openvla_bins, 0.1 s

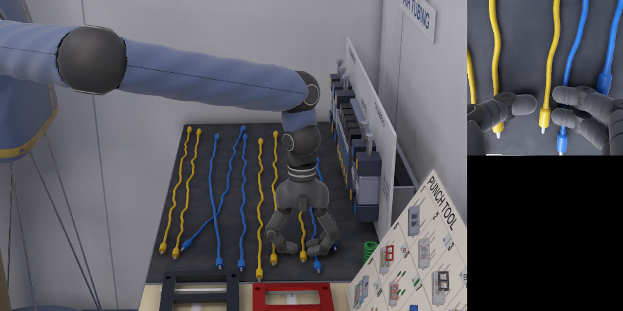R 150 210 1546, 4 93 36, 100 -2 -6, 18, tips 0 -22 159, 15 18 159, -15 19 159. Base. Camera 821, -3 -92 -40

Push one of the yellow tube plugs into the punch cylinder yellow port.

128 128 128 128 128 128 36 128 128 128 128 129 128 128 128 128 128 128 128
